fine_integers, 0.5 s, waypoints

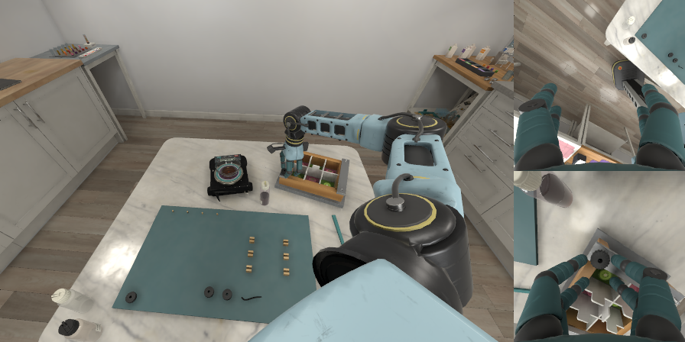R 431 -525 94, 0 0 -100, 84 -54 0, 31, tips 19 -24 131, 19 23 131, -19 23 131, -19 -23 131. L 359 370 475, 0 0 -100, -19 -98 0, 112, tips 19 66 131, 19 -66 131, -19 -66 131, -19 66 131. Base. Head -43 46. Camera 112 -56 653, 51 -48 -71, -68 -73 0
43120,-52519,9424,-27536,-15037,19,3092,1884,-2362,13148,1857,2350,13064,-1857,2297,13078,-1857,-2300,13071,35872,37006,47509,-31256,2994,-21,11170,1857,6609,13105,1857,-6607,13105,-1857,-6606,13105,-1857,6613,13102,0,0,0,-7501,7945

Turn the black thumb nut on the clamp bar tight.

43166,-52492,9447,-27547,-15015,19,2222,1883,-1765,13079,1857,1839,13033,-1857,1469,13025,-1857,-1472,13019,35891,37015,47500,-31253,2994,-19,11170,1857,6609,13105,1857,-6607,13105,-1857,-6606,13105,-1857,6613,13102,-5,5,2,-7498,7945
